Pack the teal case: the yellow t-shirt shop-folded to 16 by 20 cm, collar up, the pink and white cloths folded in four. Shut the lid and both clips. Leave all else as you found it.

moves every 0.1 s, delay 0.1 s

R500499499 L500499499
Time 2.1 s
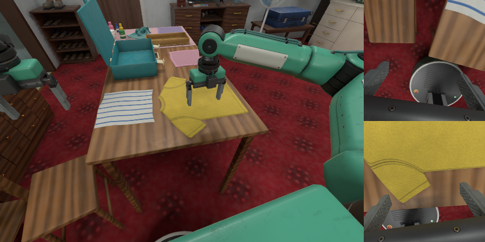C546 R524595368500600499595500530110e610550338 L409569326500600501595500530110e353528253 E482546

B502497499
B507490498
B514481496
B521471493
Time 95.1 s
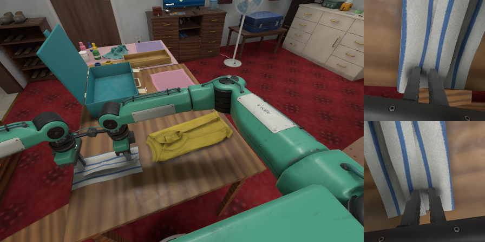C545 R448640335502600494473506596014e538571348 L406638323501600494527494404013e350562255 E482546

R501501499 L501501499
R501502499
L501501500
R501501499
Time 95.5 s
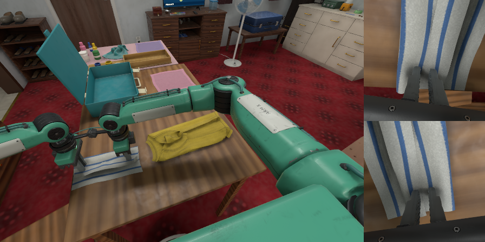C545 R448641335502600494473506596014e538572348 L406639323501600494527494404013e350562255 E482546

R501501499 L501500499
R501501499500500500506 L501501499500500500506
R502501498501500501500 L502501498501500500500
R502501497501500501509 L502501497501500501506
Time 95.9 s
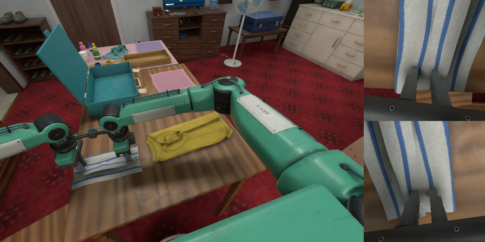C545 R448641335501600495473505596020e538572348 L406640323501600495527495404020e350563255 E482546

R502501496501500500500 L502501496501500501500
R502501496501500500506 L502500496501500500506
R502501496 L501500495501500500500
R502501496501500501506 L501501495501500500505
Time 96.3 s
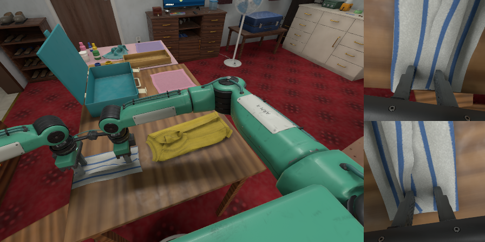C545 R449641334501600496473504596031e539572349 L406640322500600497527497404032e349563254 E482546

R503501496 L502500495
R502500496501500500506 L502500496500500501506
R502500496 L502500496
R502501496500500500505 L502501496500500500506
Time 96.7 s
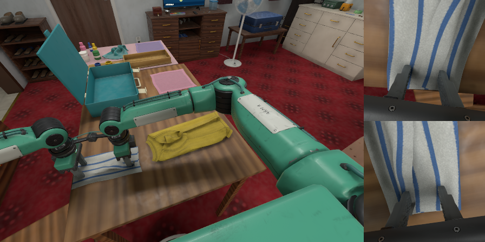C545 R449642332501600498473502596043e539572349 L406640320499600498527498404043e349563253 E482546

R503501496 L502500496
R502500496500500500506 L501500496500500500505
R502501496 L501501496
R502501496500500500506 L502501496500500500506
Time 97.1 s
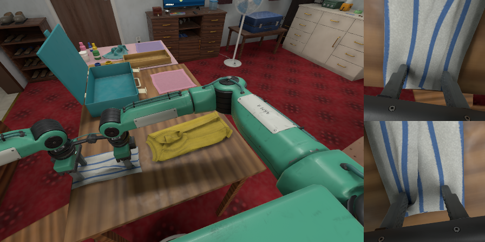C545 R449642331500600498473502596061e539572349 L407640319500600499527499404060e348563251 E482546

R502501495 L502500495
R502501496500500500506 L502500495499500500506
R503501496 L502501495
R503501496500500500505 L502501496500500500506
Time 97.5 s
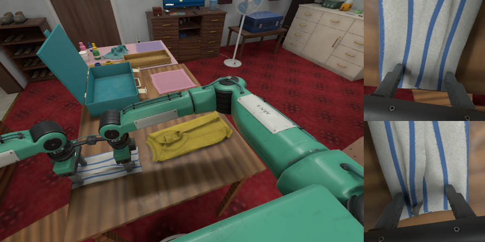C545 R450642330500600499473501596067e539572349 L407640318500600499526499404067e348563251 E482546

R502500495 L502501496
R502501496499500500506 L502500496499500500505
R502501496 L502500495
R503501496500500500506 L502501496499500500506
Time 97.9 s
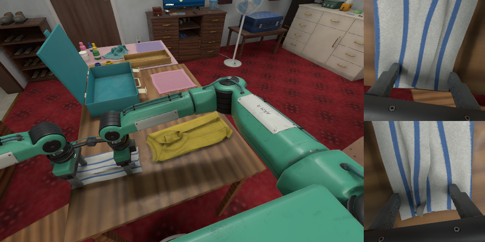C545 R450642328500600499473501596078e539572349 L408640316500600499526499404078e348563250 E482546

R503501495 L502501495
R502500496499500500505 L502501495500500500506
R502501496 L502500495
R502501496 L501500496
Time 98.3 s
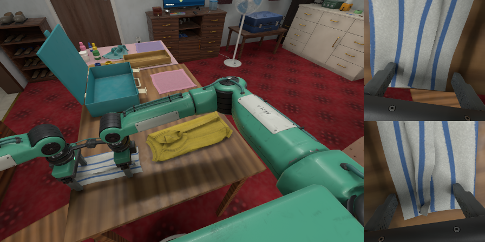C545 R451642327500600499473501596090e539572349 L408640315500600500526500404090e347563249 E482546

hold
hold
hold
R501493499500502500500 L501493499499497500500
R501486499500504500497 L501486499500495500503
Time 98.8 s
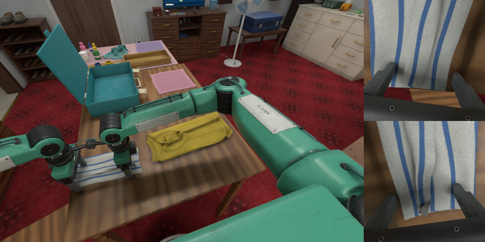C545 R451641326500600499474501597090e539572349 L408639314500600499528499404090e347563248 E482546

R501484499500506500500 L501483500500494501500
R501486499500507501500 L501485500499493501504
R501489500501509503500 L501489501499491502500
R501493500501511504496 L500493501498489503500
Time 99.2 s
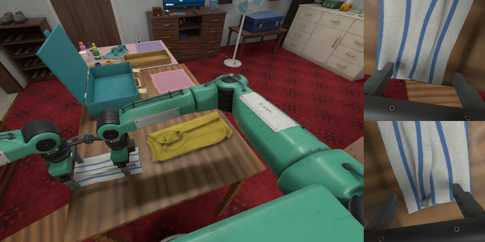C545 R451635326498600500485499599087e541570349 L408633314498600498538499408095e347561248 E482546

R501495498501512504500 L500495502497488503500
R501495498501513504497 L500495504496487503504
R501494498501513505500 L500494506496486504500
R501494498502514506497 L499494508496486504500
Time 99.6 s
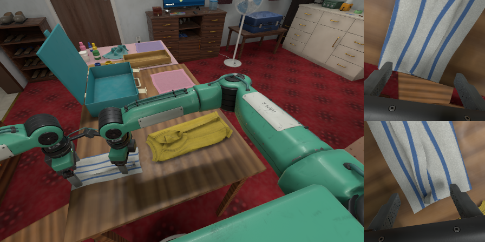C545 R451633326493600502501498600080e544570350 L408632316495600493553496416099e349560253 E482546

R502495497502515506500e507499501 L500494510496485504500e507495519
R502495497501516506497 L499495511496484504504
R502495497501517506500 L500496512496484505500
R503496497502517506496 L500496513496483505500
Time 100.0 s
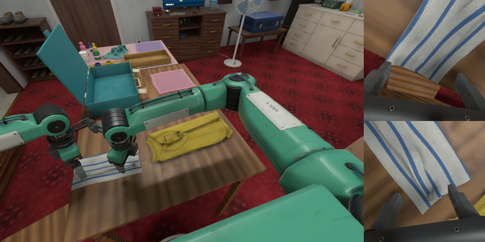C545 R451632325486599507525496597074e546571350 L407630320492599485572495430103e352559260 E482546

R503496497502517506500 L500496513495483505500
R503497497502517506497 L500497513495483504504
R502497497502517506500 L502497511496483504500
R502497497502518506497 L502497510496483505500
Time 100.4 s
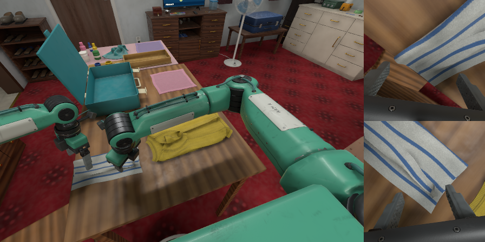C546 R452630324480597515549496587067e548573350 L406629326491597476587496452107e356559267 E482546

R502498498501518506500 L503498508495483505500
R501499500502517506500e500506499 L504498505495483504500e509499516
R499499501503516506500 L505499502495483503500
R498498500504516505500 L506500500495484502500
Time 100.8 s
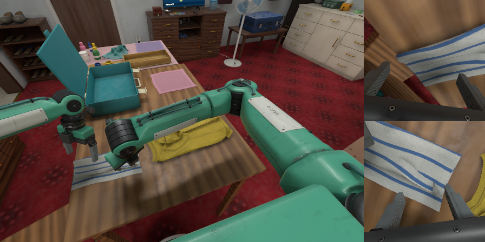C546 R452630323477594524570499571064e548575349 L408628329493594466597499476107e360558273 E482546

R494499500505515504500 L506503500494485501500
R490499501505515503500 L507505500494485501500
R487499501505514502500e478501496 L507508499495486500500
R486499500505513502500e476500495 L506508499495487500500
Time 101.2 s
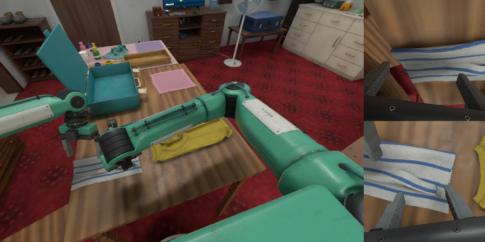C546 R448630324479591537586499551064e540577348 L410631329501590456600499501107e362561275 E482546

R486499500504512503500 L505508500495488500500
R486500500504511503500 L506508500496489500500
R487500501504510502500 L506508500497490500500
R489500500503509502500 L505507500497491500500
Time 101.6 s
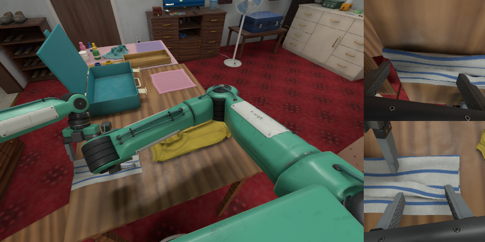C546 R442630324482588545593499538064e530579345 L412634329509587452599500517107e364565277 E482546

R491500499503508502500 L504506499497493500500
R492499500502506501500 L504504499497494500500
R496499500501503501500 L502502500
L501500500
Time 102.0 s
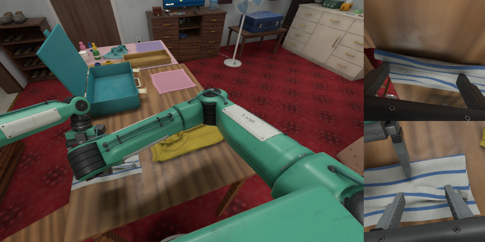C545 R438630325486586550596500527064e525580343 L414637330514585449596500527107e365567278 E482546

R501499499
hold
R501499499 L501499499
L501500498
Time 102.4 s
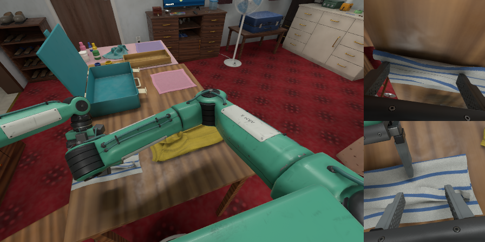C546 R437630325486586550596500527064e525580343 L414637330514585449596500527107e364567278 E482546

L501501498
L501502498
L502502498
L502502497
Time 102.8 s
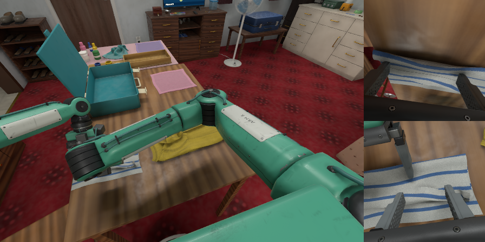C546 R438630325486586550596500527064e525580343 L414638329514585449596500527107e364568277 E482546

L502501497
L501501498
L501502498
L501502498
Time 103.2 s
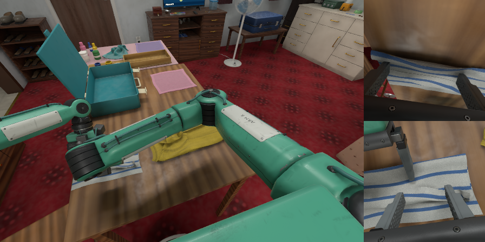C545 R438630325486586550596500527064e525580343 L414639329514585449596500527107e364568277 E482546

L501502498
L501502498
hold
hold
R494499498
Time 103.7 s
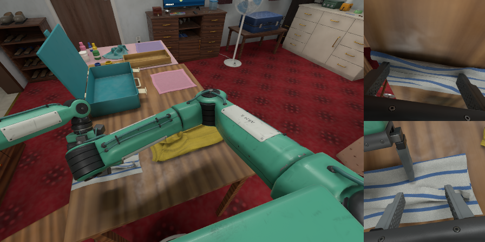C545 R438630325486586550596500527064e525580343 L414639328515585449596500527107e364568277 E482546

R488499496
R483499495e483499493
R480499496e481498492
R477500498e480498491
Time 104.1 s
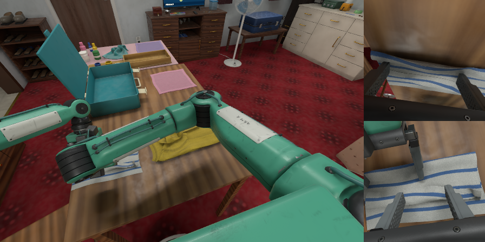C545 R430630323486586550596500527064e519580340 L414639328515585449596500527107e364568277 E482546

R477500499
R478501501501500500500
R479502503
R481504506
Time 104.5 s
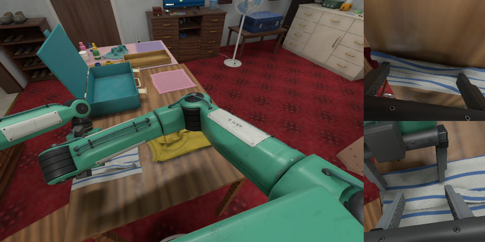C545 R420631324486585551596499527064e511580336 L414639328515585449596500527107e364568277 E482546

R484506509
R489509509
R493512507
R497513504
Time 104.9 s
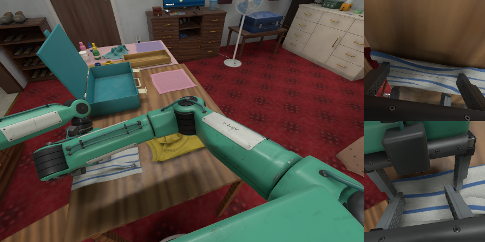C545 R415635328486585551596500527064e508581334 L414639328515585449596500527107e364568277 E482546

R499511502
R501506500e498501499
hold
hold
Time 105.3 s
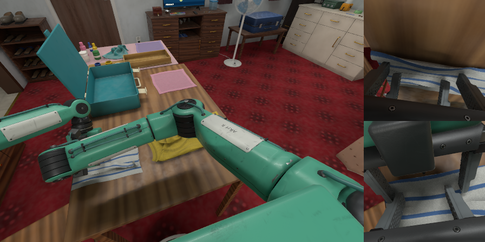C545 R414639328486585551596500527064e508582333 L414639328515585449596500527107e364568277 E482546

hold
R501499500
R501500500
hold
R501500499
R501500499
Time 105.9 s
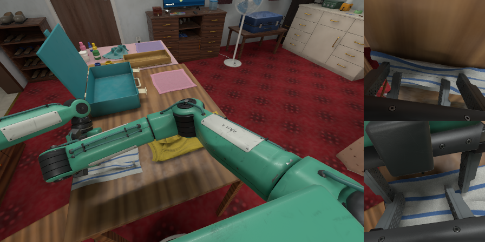C545 R414639329486585551596500527064e508582333 L414639328515585449596500527107e364568277 E482546

hold
R501500500
R501501500
R501501498
R502500495
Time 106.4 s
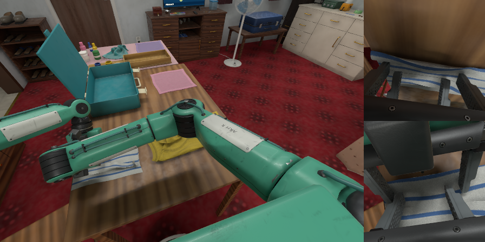C545 R414640328486585551596500527064e508583333 L414639328515585449596500527107e364568277 E482546

R503500492
R503500491
R503500490
R504500489500500500497
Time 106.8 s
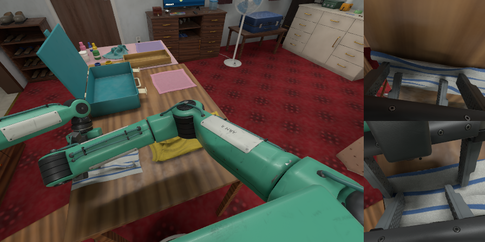C545 R415640325486585551596500527064e507584333 L414639328515585449596500527107e364568277 E482546

R504500489500501500496
R504500488
R505501487500500500503
R505501487
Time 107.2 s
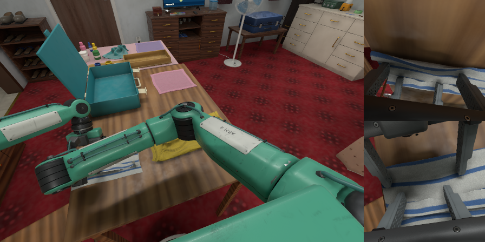C545 R417640320486585551596500527063e507585332 L414639328515585449596500527107e364568277 E482546

R504501487
R504501486
R504500486
R504500487
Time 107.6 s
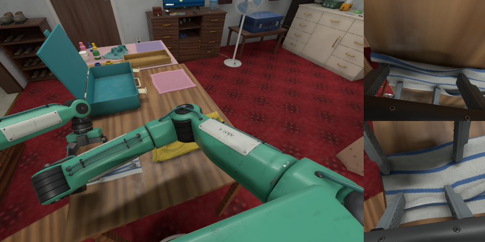C545 R418640315486585551596499527063e506586331 L414639328515585449596500527107e364568277 E482546

R505500488
R505500488
R504501488
R503501489
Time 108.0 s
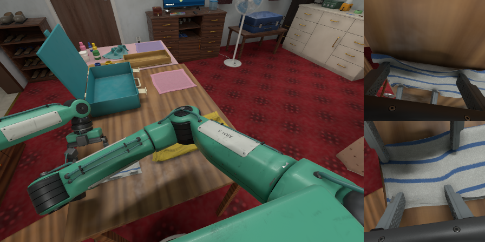C545 R419640310486585551596500527063e505587330 L414639328515585449596500527107e364568277 E482546

R503500490499500500500 L501502499500499501500
R503500491
R503500493
hold
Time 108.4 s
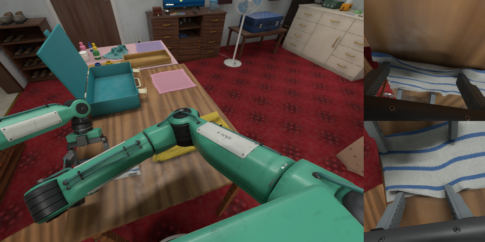C545 R420641306486585551596500527063e505588329 L414639328515585449596500527107e364568277 E482546

hold
hold
R501494498 L500496499502502502500
R502488496 L500491500504504502494
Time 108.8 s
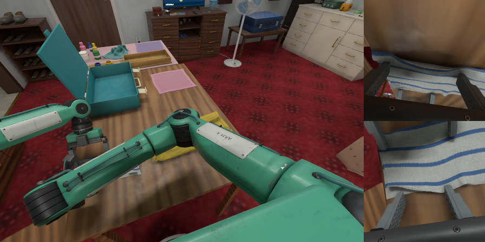C545 R421641306486585550596500527063e505588329 L414639328515585449596500527107e364568277 E482546

R502485494 L500485501506505502500
R503484494 L501483501507506502496
R503484496499500500500 L501487501507508501500
R503485498498500499497 L500492500506509500496
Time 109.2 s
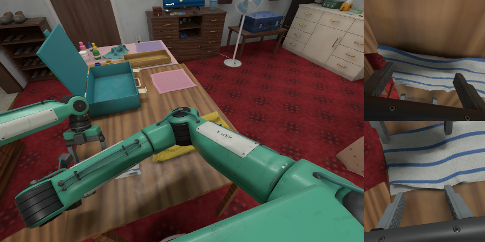C545 R421634304486585550596500527063e504586330 L414633329508590456598500519097e362564275 E482546

R505486500497500499500e503492505 L499493500507509499500
R508486502496500499500e507492508 L499494500508510498495
R512485504495500499500e510487511 L499494500508511498500
R516485505494500499495e513481514 L499494499508512498495
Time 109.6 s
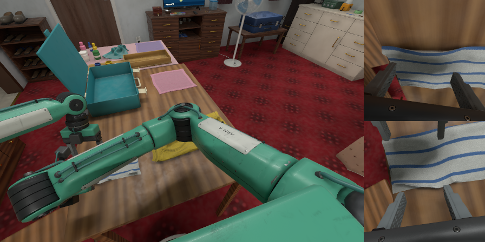C545 R423628304487588546596500527060e507582333 L413631329504594466600497504088e360562272 E482546

R520485508494500498500e518479517 L498494498509512497500
R524486509494500498497e521476518 L498495498510513497495
R528486511493500498500e528482519 L497495497510513497500
R531485513493500498497e533492518 L496495496510514497494
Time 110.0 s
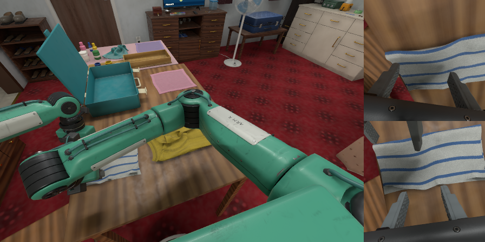C545 R432622308490592538596500527052e516573340 L412629329503598478599494484078e355561265 E482546

R534487514493500498500e535497516 L496496496510514497500
R535488514493500498497e537496515 L496496496510514497495
R535488514493500498500e538485515 L495496496511515497500
R535488514493500498500e539480514 L495497495511515497494
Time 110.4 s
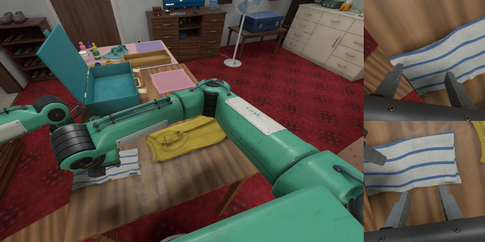C545 R446617314492596527596501527046e532570347 L409627327504600493593494463067e350561256 E482546

R534489513494499498500 L496497494511515497500
R532490513494498497496 L496498495511515497494
R530491512495496497500 L496498496511515496500
R529491512496495498500 L496498496511515496496
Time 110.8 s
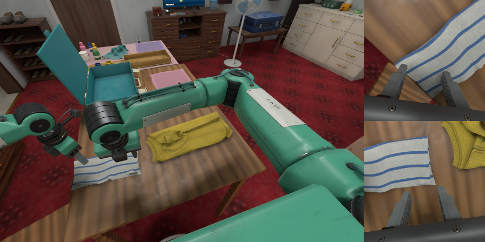C545 R460612320495598518596500529042e547566351 L407627325509599508581498442055e346562245 E482546

R530491511497495499500 L498499495510514493500
R531491511497495498497 L499500494508513490497
R530492510497494498500 L499500494507512488500
R529493510497495498500 L499501495507512488497
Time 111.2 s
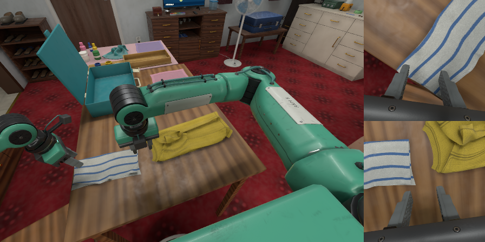C545 R474608325496599512592500538039e562565352 L405627323526595520566498425048e343564234 E482546

R528494510497495498500 L499502495507512489500
R527494509497495498500 L499502495506511490497
R527494508497495499500e528495496 L498502495506510490500
R527495508498496499496 L499503494506510490497
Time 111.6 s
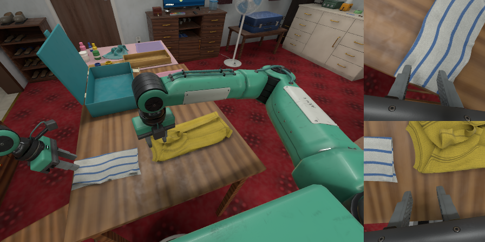C545 R484606329497600507590500544039e575564351 L405628321542588522553496415042e342566225 E482546

R525496508498496499500 L499503494506510491500
R523496507498496499500 L499503495505509492500
R522497507498497498500 L499503495505508492500
R520497506498497498500 L499503495505508493496
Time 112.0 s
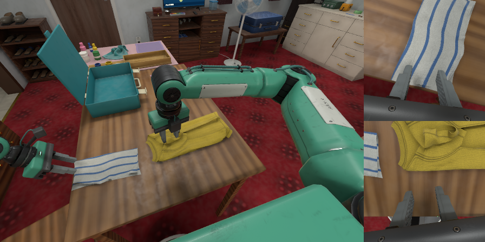C545 R495605332498600504587500549035e586564348 L403630319556580522540497408039e342568221 E482546

R518498505498497499500 L499502495504507494500
R517498505498497499497 L499502496503506494500
R515498504499498499497 L500502496503506495500
R513499503499498500500 L500501497503505496500
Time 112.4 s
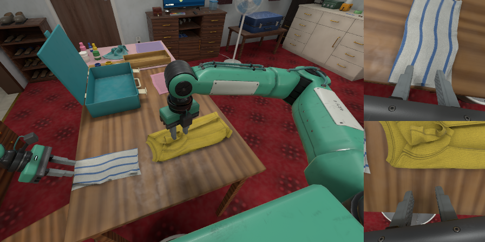C545 R503604335500600501585500553032e593563346 L403631317566572520529500404035e342570219 E482546

R508499501
hold
R501499500 L500499499500500500500
hold
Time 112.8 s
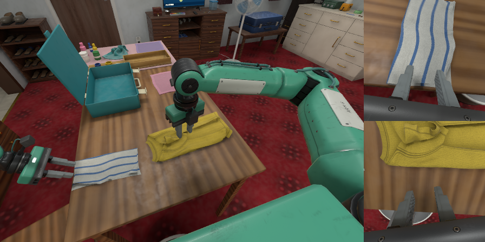C545 R504604335499600500584501554032e595564345 L402632317568570519527500404035e342571219 E482546

hold
hold
L502505500
L502510500500500499500
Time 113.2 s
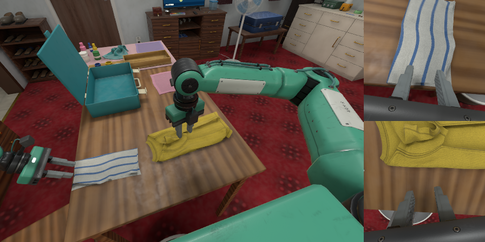C545 R504604336499600500584501554032e596564345 L402632317568570519527500404035e342571219 E482546

L502512500e500502505
L502510500
L502505500
hold
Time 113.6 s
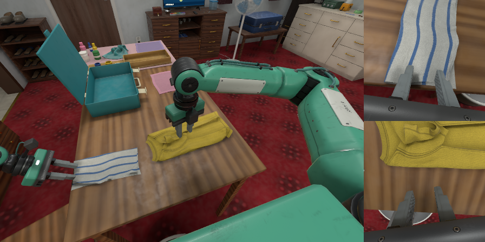C545 R504603336499600500584501554032e595563345 L403636317569570519527500404035e342571220 E482546

hold
hold
L501500500
L501501500
L501502499
